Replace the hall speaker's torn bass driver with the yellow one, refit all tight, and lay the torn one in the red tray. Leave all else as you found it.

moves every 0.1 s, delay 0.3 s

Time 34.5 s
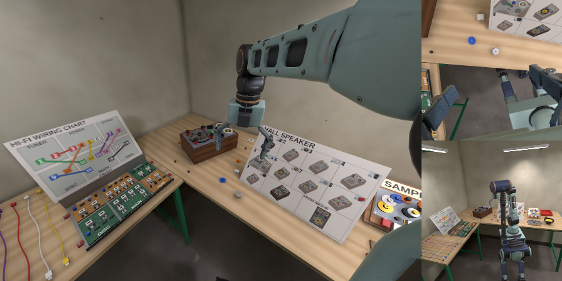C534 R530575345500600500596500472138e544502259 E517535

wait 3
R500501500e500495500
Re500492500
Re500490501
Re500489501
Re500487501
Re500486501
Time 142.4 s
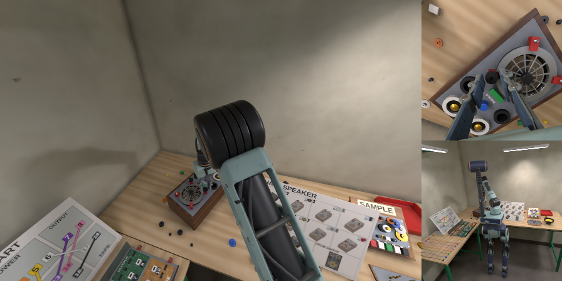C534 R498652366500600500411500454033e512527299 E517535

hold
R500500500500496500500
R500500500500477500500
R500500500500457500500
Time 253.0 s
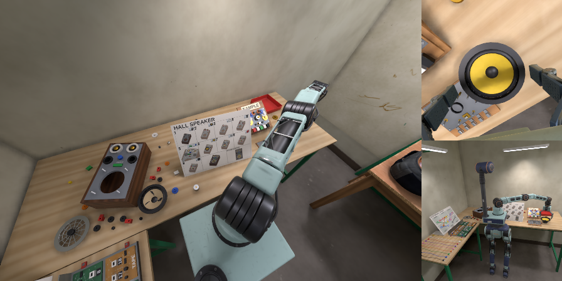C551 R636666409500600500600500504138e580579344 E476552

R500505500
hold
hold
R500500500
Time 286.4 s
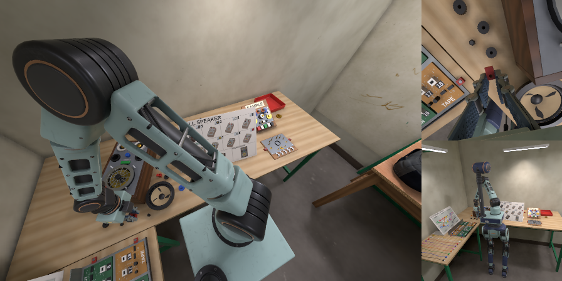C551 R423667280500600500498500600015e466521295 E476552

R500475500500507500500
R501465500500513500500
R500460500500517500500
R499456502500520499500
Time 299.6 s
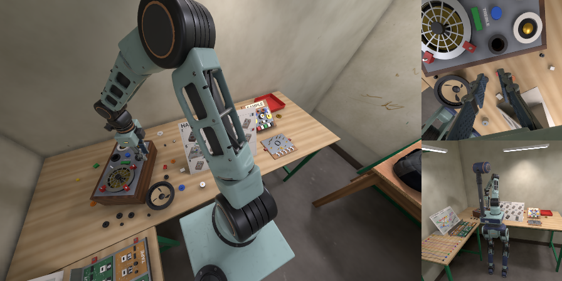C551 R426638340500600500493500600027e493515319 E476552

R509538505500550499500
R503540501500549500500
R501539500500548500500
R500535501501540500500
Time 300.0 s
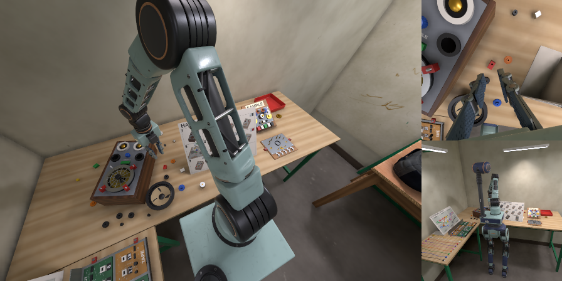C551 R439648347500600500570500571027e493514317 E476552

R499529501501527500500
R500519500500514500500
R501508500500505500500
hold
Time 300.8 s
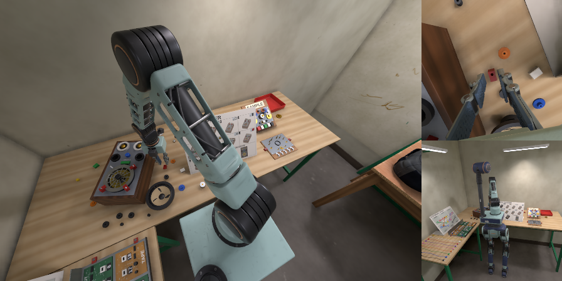C551 R439668347500600500600500506027e478524319 E476552

R500513500
R500515500500501500500
R500514500
R499512500
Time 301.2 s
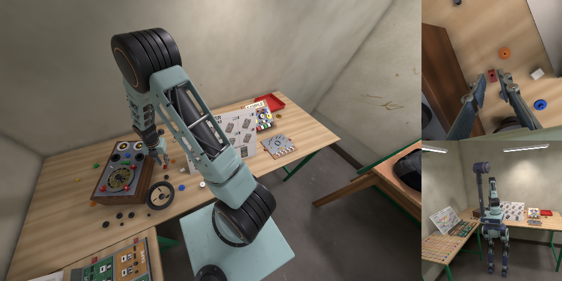C551 R439670347500600500600500506027e477526320 E476552

R499508500
hold
R500500501
hold
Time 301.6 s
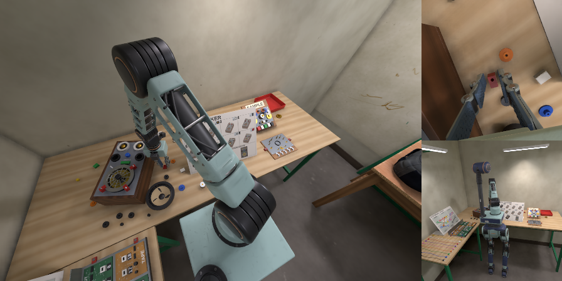C551 R439676347500600500600500505027e474530322 E476552

R500500500500501500500
hold
hold
R500500500500500500484
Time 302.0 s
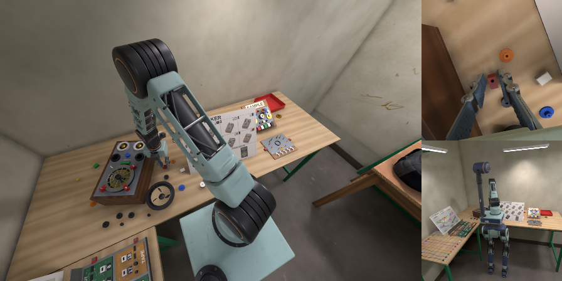C551 R439677347500600500600500505027e474530322 E476552

hold
hold
hold
hold
hold
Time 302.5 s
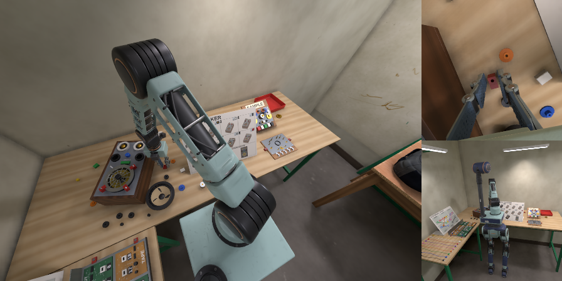C551 R439677347500600500600500504021e474530322 E476552

R500496500500500500495
R500488500
R500480500e511487496
R501476500
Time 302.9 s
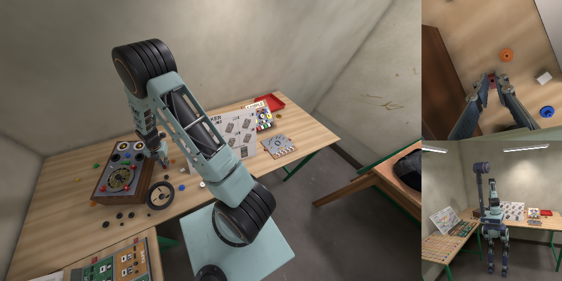C551 R439676347500600500600500504015e474530322 E476552

R501480500
R500490499
hold
hold
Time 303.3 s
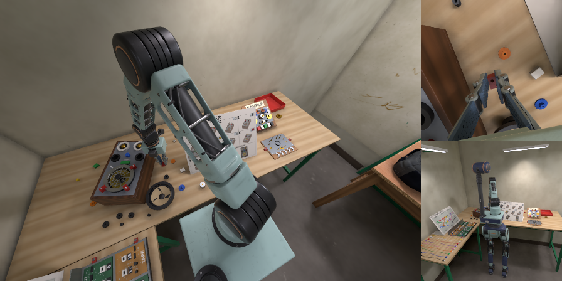C551 R439668347500600500600500504015e478525320 E476552

hold
R500486500500497500500
R500471500500494500500
R500459500500491500500
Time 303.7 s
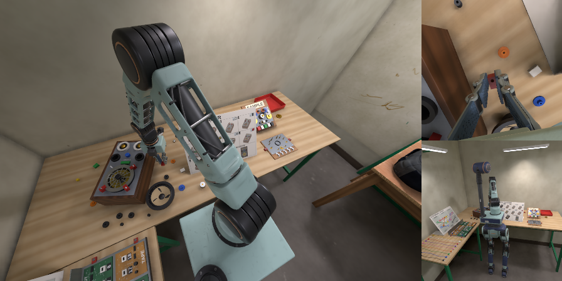C551 R439667347500600500600500504015e479524319 E476552

R499453500500488500500
R492451498500486500500
R483454495500485500500
R468469491499485499500
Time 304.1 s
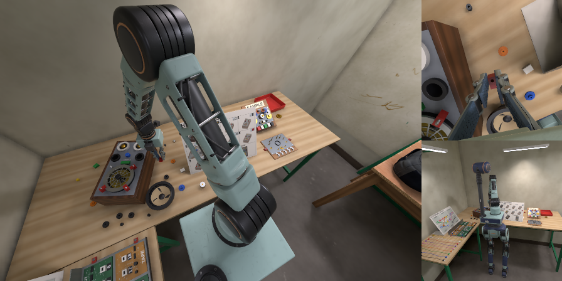C551 R439653347500600500599500515015e484517315 E476552

R455486488499485499500
R448497486500485500500
R446500484500485501500
R448500485500485501500
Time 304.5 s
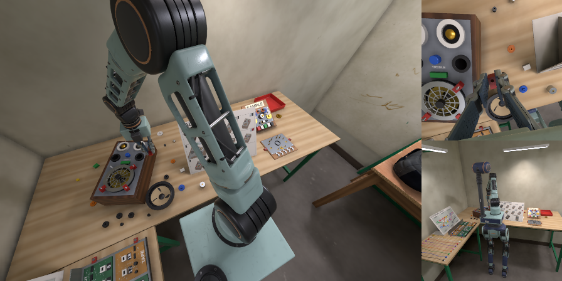C551 R429636344500600500593500536015e489511310 E476552

R448500486500485501500
R449501486501486501500
R453501486501487501500
R460502488500489501500
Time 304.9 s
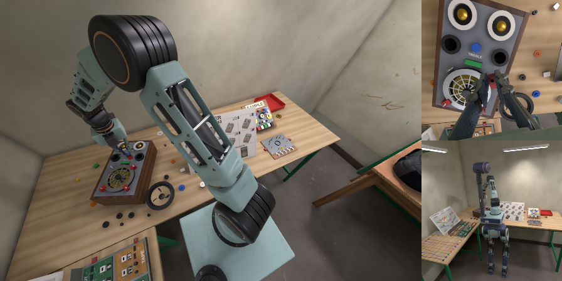C551 R406636338500600499582500557015e477519311 E476552

R468505491500491501500
R480509495500494501500
R490511498
R497508500
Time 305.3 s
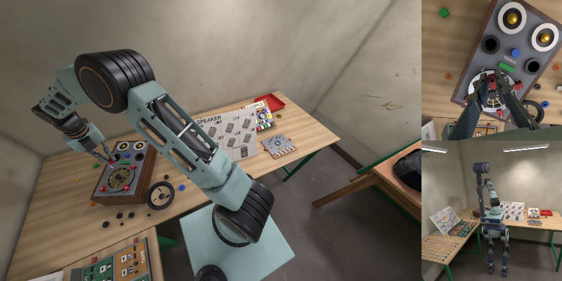C551 R387637332500600500571500571015e465530311 E476552

hold
R501500500
hold
hold
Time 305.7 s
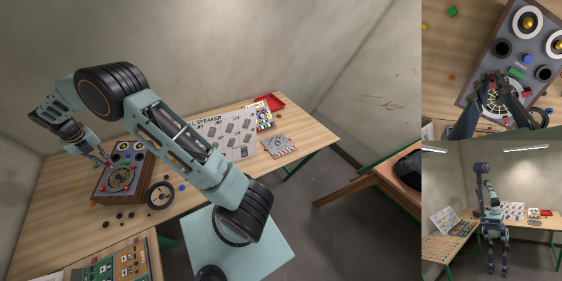C551 R383640331500600500568500573015e461535311 E476552

R499503499
R499506499
R500508500
R500507500
R500504500
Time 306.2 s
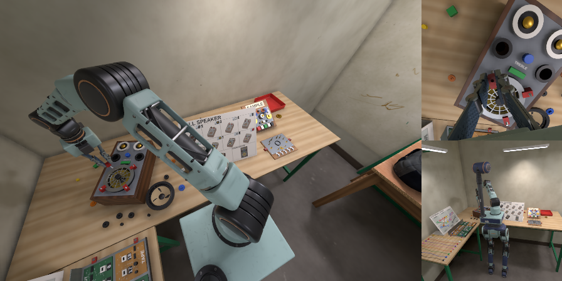C551 R383641331500600500568500573015e461535311 E476552

hold
hold
hold
R500507500
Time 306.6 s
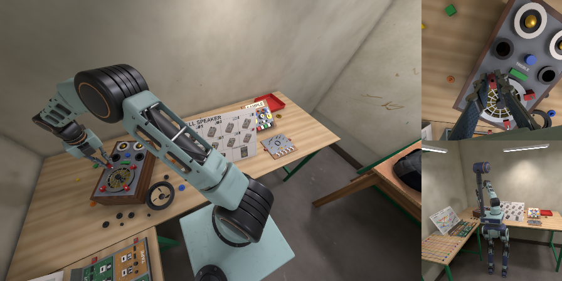C551 R383643331500600500568500573015e460536311 E476552

R500513500
R500514500
R500511500
R500507500
hold
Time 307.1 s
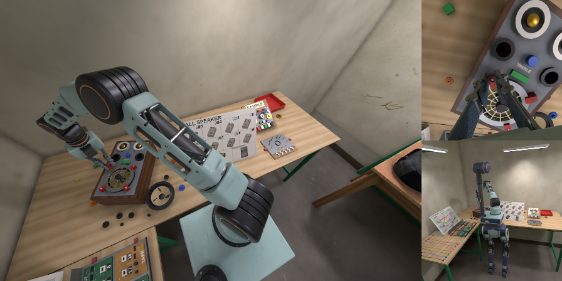C551 R383647331500600500568500573015e459537311 E476552

hold
R500500500500500500517
hold
hold
hold
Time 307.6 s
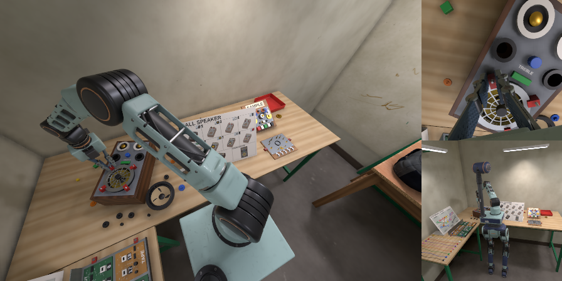C551 R383649331500600500568500573015e458539312 E476552

hold
hold
R500494500
R500485500
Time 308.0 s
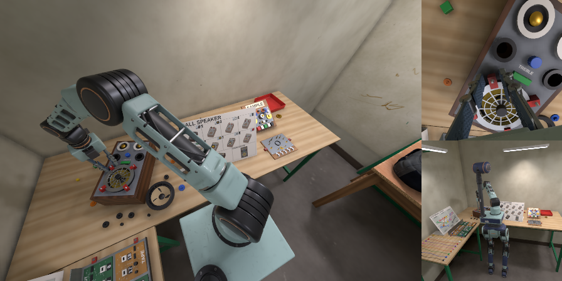C551 R383649331500600500568500573032e458539312 E476552

R500478494500497500500
R501476482500492500500e508486495
R502480468500487500500
R503489457500484499500
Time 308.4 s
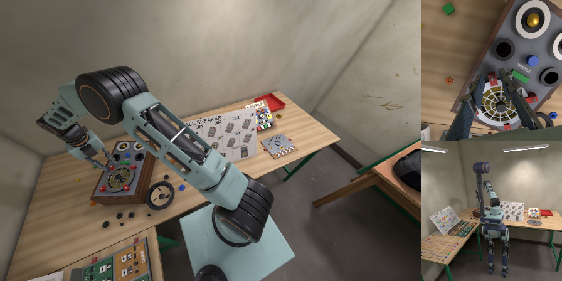C551 R383645331500600500568500574032e459537311 E476552

R502496451500482499500
R502500449500482500500
R503500449500482500500
R503500450500482500500
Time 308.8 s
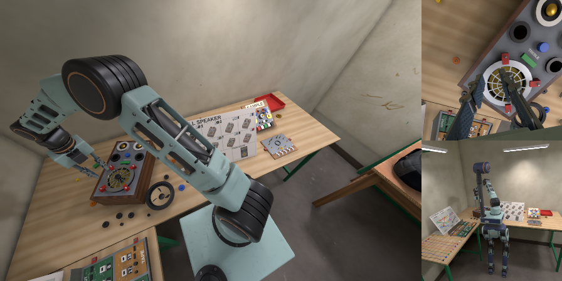C551 R384638316500600500551500586032e462530307 E476552

R502500450500482500500
R503501450499482499500
R503509452499482499500
R502522460500482500500
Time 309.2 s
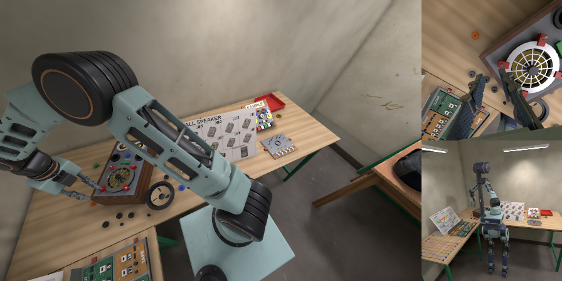C551 R385638296499600500529500596032e463526299 E476552

R501535473500482500500
R500544487500482500500
R500546497499484500500
R501542500499486500500
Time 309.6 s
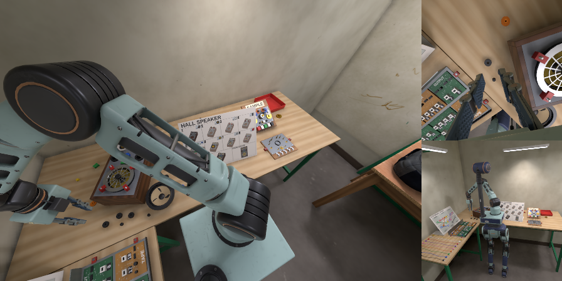C551 R386644275500600500498500600032e460527293 E476552

R500533501500489501500
R500527500500493501500
R500518500500496500500
R500507500
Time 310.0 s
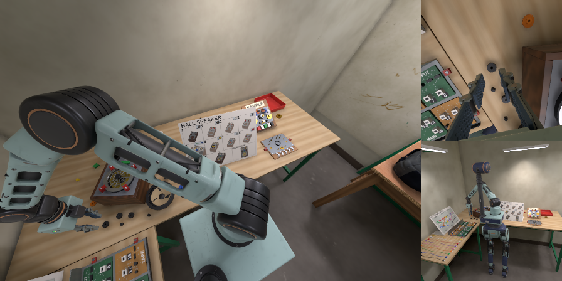C551 R387663273500600500475500597032e452537294 E476552

hold
hold
hold
R500505500
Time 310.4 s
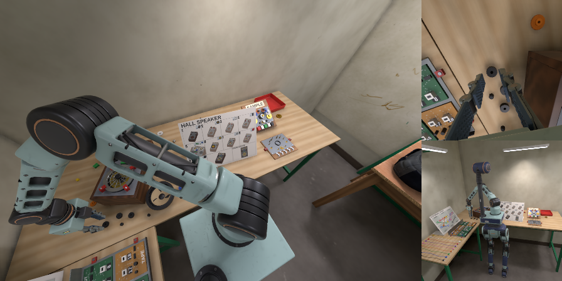C551 R387669273500600500470500595032e449541294 E476552

R500511500e497507503
R500515500
R500516501
R500514500
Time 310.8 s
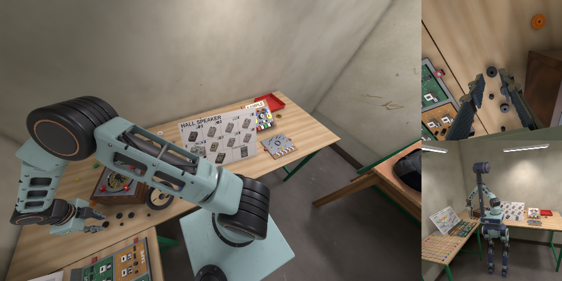C551 R387670273500600500470500596032e449542294 E476552

R501511500
R500505500
hold
hold
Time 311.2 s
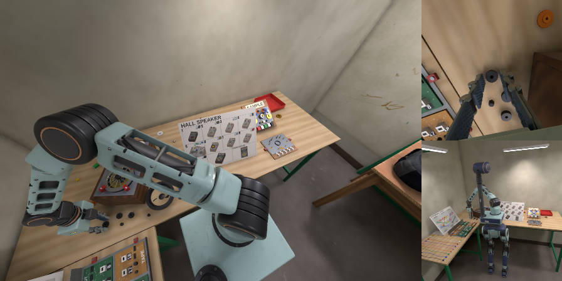C551 R387677273500600500470500596032e447546294 E476552

hold
R500500500500500500480
hold
hold
hold
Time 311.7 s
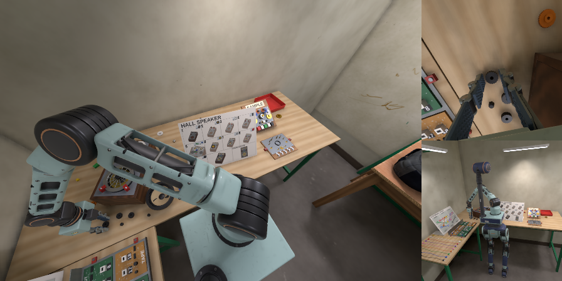C551 R387678273500600500470500596032e446547294 E476552

hold
hold
R500496500
R500488500
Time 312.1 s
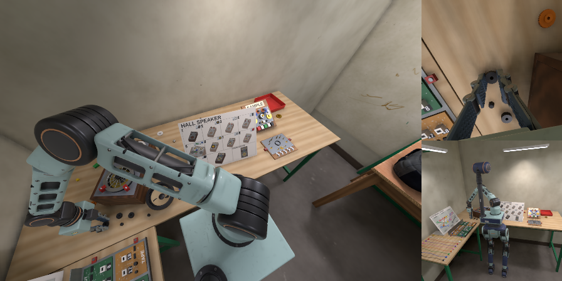C551 R387678273500600500470500596023e446547294 E476552

R500480500
R500475500
R501480500
R500491500
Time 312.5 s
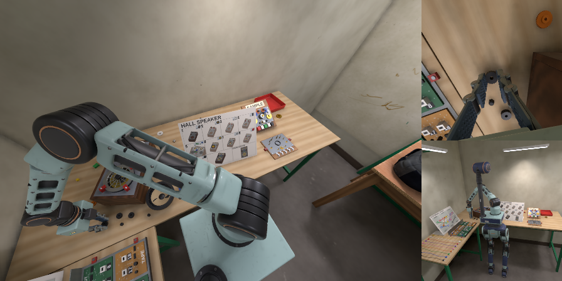C551 R387674273500600500470500596022e447545294 E476552

R500499500
hold
R500500500
R500493500500494500500
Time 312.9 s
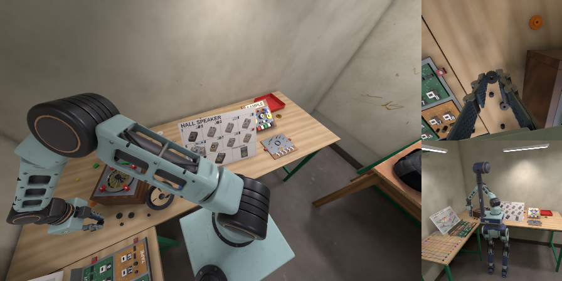C551 R387668273500600500470500596022e450540295 E476552

R500481500500482500500
R500472500500468500500
R500468500500457500500
R500468501500452500500
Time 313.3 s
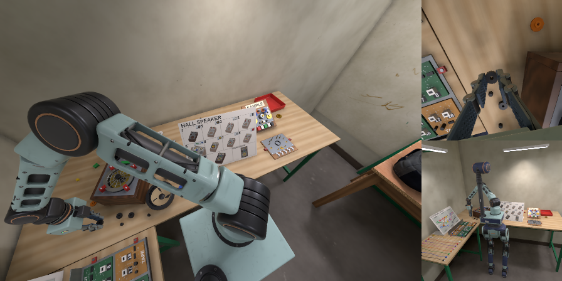C551 R387666273500600500464500593022e450540295 E476552

R500469500500450499500
R500469502500449499500
R500470507500449500500e511499520
R499474515500449500500
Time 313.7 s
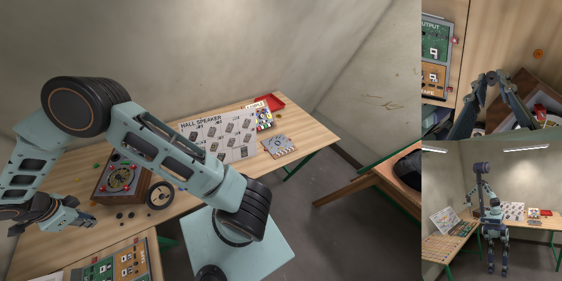C551 R387652273500600500415500552022e455535300 E476552

R499482522500450500500
R498489527500449499500
R498495531500449499500
R499499532500449500500
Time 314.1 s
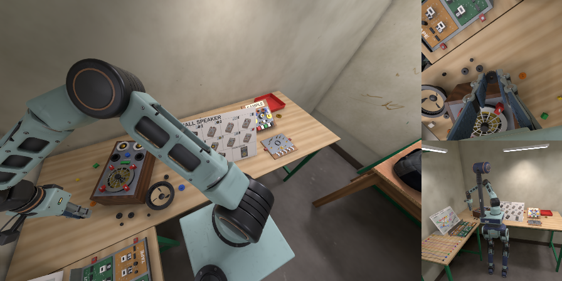C551 R387640276499600500401499487022e460534308 E476552

R499501532500449500500
R498502532500449500500
R498504531500449500500e506519523
R499507525500459500500e505517519
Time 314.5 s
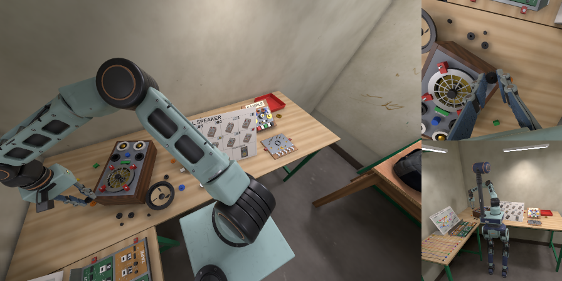C551 R386637291500600500445500417022e464539319 E476552

R500512514500475500500e501513511
R499511506501487500500e500508505
hold
hold
